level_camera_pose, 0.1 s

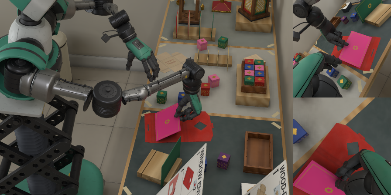R 97 1207 1384, -64 77 -3, 77 64 0, 0, tips 15 40 125, 25 52 126, 6 53 126, -10 42 58, -21 41 52. L -49 1111 1529, 0 100 -1, -79 0 61, 96, tips 15 12 123, 21 -106 124, 4 -106 125, -13 -107 122, -28 -104 102. Base. Camera 1262, -1 63 78, 100 2 0
R524802596436577497577564500000t500500500i500500500m500500500r500500500l500500500 L488778632500600499421500561096t500500500i500500500m500500500r500500500l500500500 B500500500

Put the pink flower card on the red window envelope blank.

R526805596436577497577564500000t501509497i499496499m500495497l501499501 Lt500499500
